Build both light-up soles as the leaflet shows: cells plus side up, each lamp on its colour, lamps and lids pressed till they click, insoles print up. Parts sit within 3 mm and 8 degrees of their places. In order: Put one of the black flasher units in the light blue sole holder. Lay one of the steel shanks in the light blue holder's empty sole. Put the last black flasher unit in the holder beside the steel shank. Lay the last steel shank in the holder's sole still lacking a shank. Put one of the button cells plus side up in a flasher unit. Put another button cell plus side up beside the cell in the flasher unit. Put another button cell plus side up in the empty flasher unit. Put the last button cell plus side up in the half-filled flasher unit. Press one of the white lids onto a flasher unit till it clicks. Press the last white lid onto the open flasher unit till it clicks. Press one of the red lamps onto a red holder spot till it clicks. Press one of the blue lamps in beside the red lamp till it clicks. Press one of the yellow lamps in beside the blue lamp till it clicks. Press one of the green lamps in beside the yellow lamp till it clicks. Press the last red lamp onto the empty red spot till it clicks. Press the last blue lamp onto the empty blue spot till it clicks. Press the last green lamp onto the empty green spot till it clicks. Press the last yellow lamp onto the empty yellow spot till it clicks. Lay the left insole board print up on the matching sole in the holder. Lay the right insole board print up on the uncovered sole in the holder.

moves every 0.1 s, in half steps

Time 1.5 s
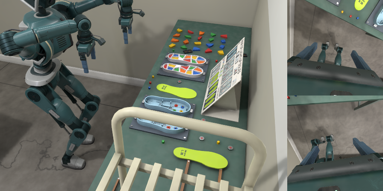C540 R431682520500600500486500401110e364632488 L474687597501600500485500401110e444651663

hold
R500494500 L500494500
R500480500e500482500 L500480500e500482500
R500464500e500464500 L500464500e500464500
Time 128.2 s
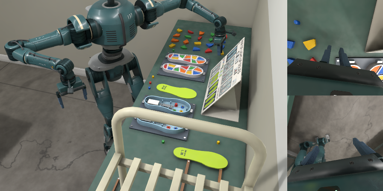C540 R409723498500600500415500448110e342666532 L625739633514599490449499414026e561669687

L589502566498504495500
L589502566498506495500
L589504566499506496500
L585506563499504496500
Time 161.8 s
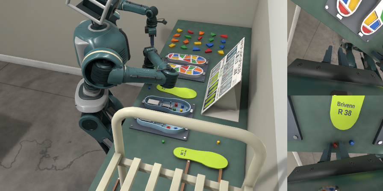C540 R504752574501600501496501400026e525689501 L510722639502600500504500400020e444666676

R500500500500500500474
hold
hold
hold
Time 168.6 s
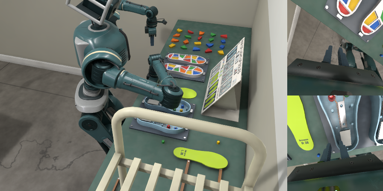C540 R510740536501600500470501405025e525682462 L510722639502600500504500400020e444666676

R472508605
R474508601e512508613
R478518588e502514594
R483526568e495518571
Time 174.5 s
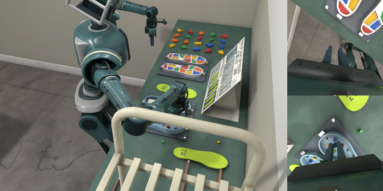C540 R535740477501600500427501432013e490673416 L510722639502600500504500400020e444666676

R500518500
R500534500
R499536497
R501526498
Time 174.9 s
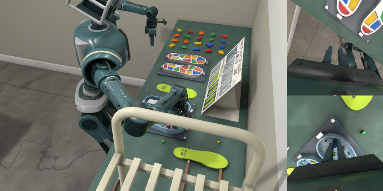C540 R535746476501600500427501432013e490675416 L510722639502600500504500400020e444666676

R500520500
R500518500
R500520500
R500526500
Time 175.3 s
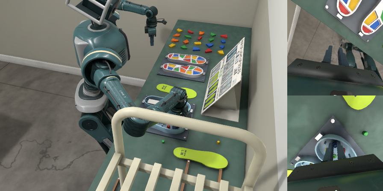C540 R535748476502600500427502432013e490676417 L510722639502600500504500400020e444666676

R500526500
hold
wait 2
R500512500
R500502500501502503510
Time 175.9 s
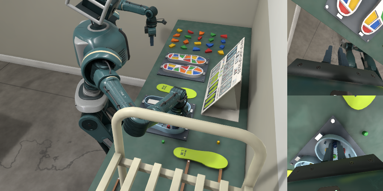C540 R535748476502600500427501432013e491676417 L510722639502600500504500400020e444666676

R500500500502502501507
R500498500500500500500
hold
R500494500
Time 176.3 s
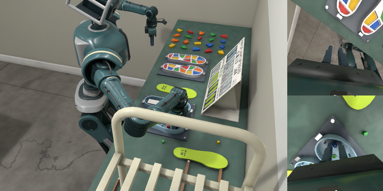C540 R535748476501600500426501432020e491676417 L510722639502600500504500400020e444666676

R500474500500498500500
R497452497500494500500
R483452483500482500500
R466468464500472500506
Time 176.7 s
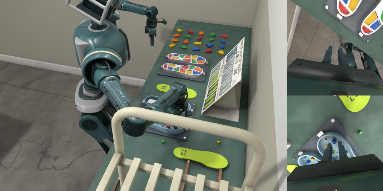C540 R534740475501600500431501428020e488673415 L510722639502600500504500400020e444666676

R457488454500464500500
R454502451500462500500
R452512451500464500500
R454518451499464502500
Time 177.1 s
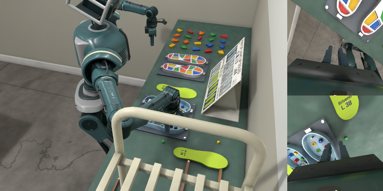C540 R524739465501600500452501412026e474670409 L510722639502600500504500400020e444666676

R461526460499466502500
R474528471500472500500
R485520484500484500500
hold
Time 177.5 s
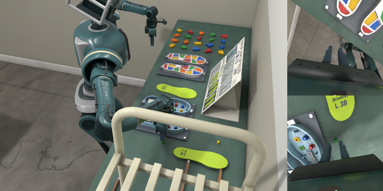C540 R518744458501600500470501405026e465669407 L510722639502600500504500400020e444666676

hold
hold
R502518501
R502536501
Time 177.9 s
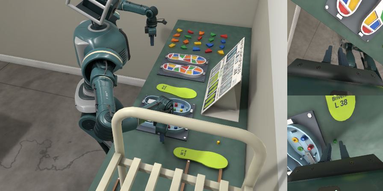C540 R518747458501600500470501405026e466669407 L510722639502600500504500400020e444666676

R500538500
R498530499
R501516498
hold
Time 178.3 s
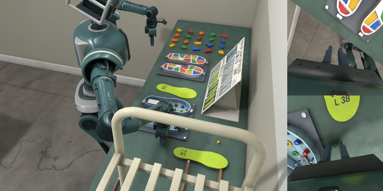C540 R519752458501600500470501405026e468670408 L510722639502600500504500400020e444666676

hold
R499500502500500500474
hold
hold
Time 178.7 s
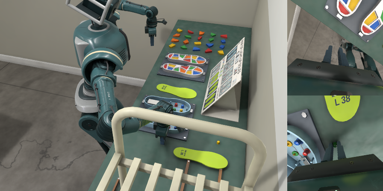C540 R518752458501600500470501405013e468671408 L510722639502600500504500400020e444666676

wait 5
R501500498
hold
hold
hold
R504468508500494500500
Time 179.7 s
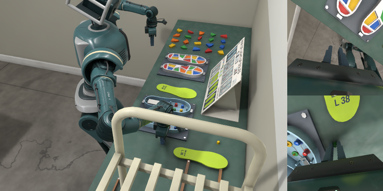C540 R519752458501600500470501405013e468670408 L510722639502600500504500400020e444666676

R509436522500488500500
R519430552500484500500
R531446579500480500500e578504520
R539466597499480502500
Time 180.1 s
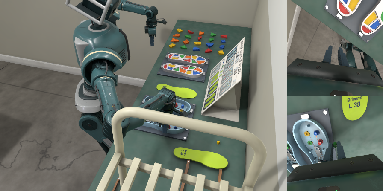C540 R522740468501600500481501402013e475670410 L510722639502600500504500400020e444666676

R540480600500480500500
R533502589500482500500
R527516572502484501500
R515516542502490501500
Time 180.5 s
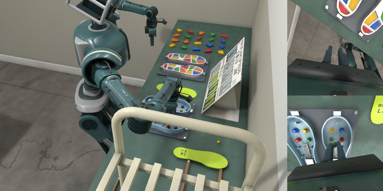C540 R529739487500600500494500400013e495674419 L510722639502600500504500400020e444666676

hold
hold
hold
R500518500
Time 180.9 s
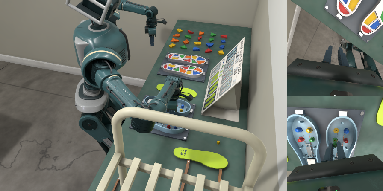C540 R529739488500600501496501400013e497675420 L510722639502600500504500400020e444666676

R500534500
R499536497
R499526497501500498500
R500520500
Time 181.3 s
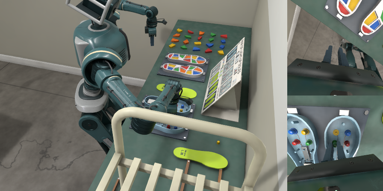C540 R529746488501600501496501400013e496677421 L510722639502600500504500400020e444666676

R500520500
R501524498
R501526498
hold
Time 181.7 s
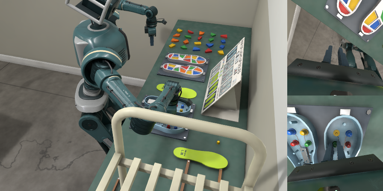C540 R529747489502600501496501400013e496678421 L510722639502600500504500400020e444666676

R501526498499500502500
hold
hold
R501514498
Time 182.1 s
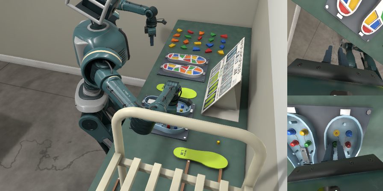C540 R529748489501600501496501400013e497678421 L510722639502600500504500400020e444666676

R501502498499500502510e503492499
R501500498500500500507
hold
hold
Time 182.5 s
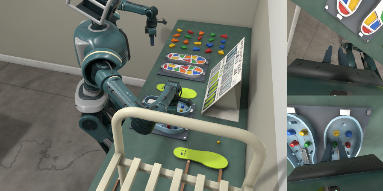C540 R529748488501600501496501400020e497677421 L510722639502600500504500400020e444666676

R500494500
R503472499
R508450495
R535450479
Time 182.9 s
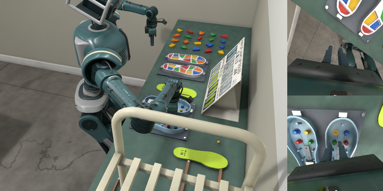C540 R531741487501600501496501400020e496675420 L510722639502600500504500400020e444666676

R566466460499500502506
R586486446
R591500444
R591508444
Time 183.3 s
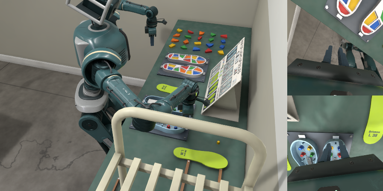C540 R549738477500600500496500400026e497673421 L510722639502600500504500400020e444666676

R591510444
R591510444e528498521
R590510446501500498500e530498524
R591510444e534500529
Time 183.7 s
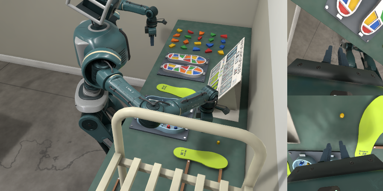C540 R568740465500600501495501400026e503673425 L510722639502600500504500400020e444666676

R588512445
R579518452
R563526461
R536520477
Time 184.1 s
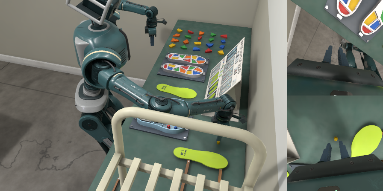C540 R584744456500600501495501400026e511676434 L510722639502600500504500400020e444666676

hold
hold
R500500500
hold
R500504500
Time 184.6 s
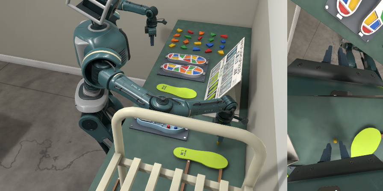C540 R584744456501600500496500400026e512676435 L510722639502600500504500400020e444666676

R500518500
R500534500
R500536500
R500530500
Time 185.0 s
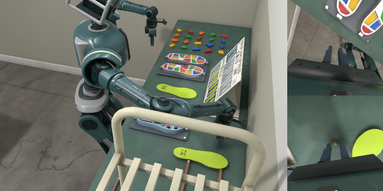C540 R584750456501600500495500400026e512679436 L510722639502600500504500400020e444666676

R500516500
hold
R500500500
R500500500500500500474
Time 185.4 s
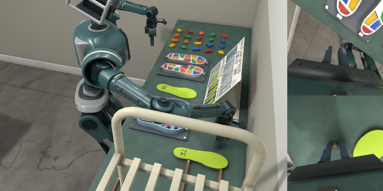C540 R584752456501600500496500400025e512680436 L510722639502600500504500400020e444666676

hold
hold
hold
hold
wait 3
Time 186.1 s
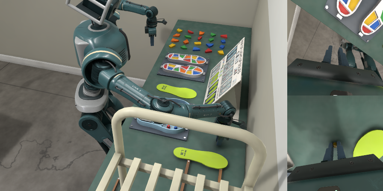C540 R584752456501600500496500400013e512680436 L510722639502600500504500400020e444666676

R488476509
R472452519
R447450534
R428464546
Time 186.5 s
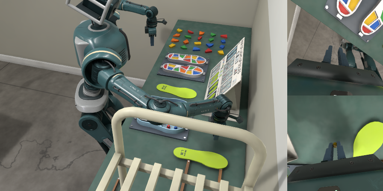C540 R578745459501600500496500400013e508676431 L510722639502600500504500400020e444666676

R418478555e466482464
R415482558
R413486558
R414486556
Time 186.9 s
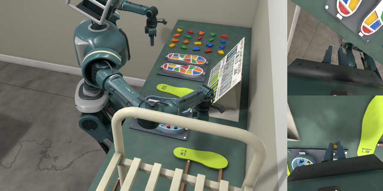C540 R560740471502600500496500400013e501674424 L510722639502600500504500400020e444666676

R413488558
R415490556
R425500549
R439508539
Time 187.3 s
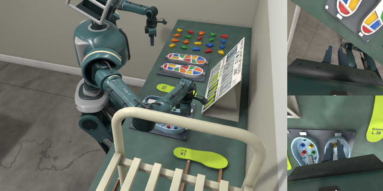C540 R543738482502600500496500400013e497674421 L510722639502600500504500400020e444666676

R466510524
R488504509
hold
R500500500
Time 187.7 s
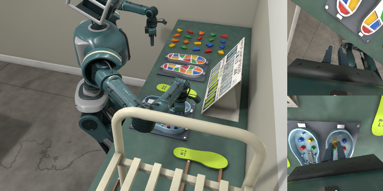C540 R538740485501600501496501400013e497675421 L510722639502600500504500400020e444666676

R502502501
R502518501
R500532500e505502504
R498534499e506504507
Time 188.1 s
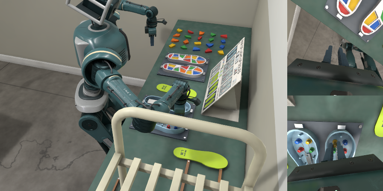C540 R538744485501600501496501400013e498675421 L510722639502600500504500400020e444666676

R500524500
R500522500
R500520500
R501520498
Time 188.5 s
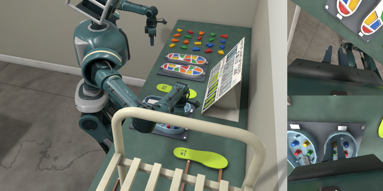C540 R538747485501600501496501400013e498676422 L510722639502600500504500400020e444666676

R501528498
R501528498499500502500
hold
hold
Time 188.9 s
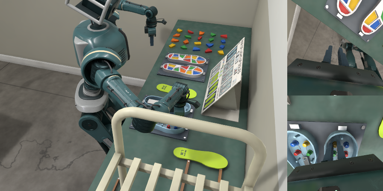C540 R538748485501600500496501400013e498677422 L510722639502600500504500400020e444666676

R501514498
R501504498500500500510
R501500498500500500507
hold
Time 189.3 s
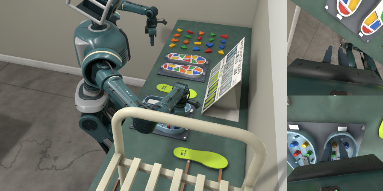C540 R538748485501600500496501400020e498677422 L510722639502600500504500400020e444666676

hold
R500494500
R501470498
R500446487497504501500
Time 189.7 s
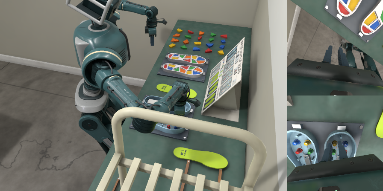C540 R538744484501600500496500400020e498676421 L510722639502600500504500400020e444666676

R501448451496510501500
R502468413492514499540
R502488390491518501540
R503502386489518500540
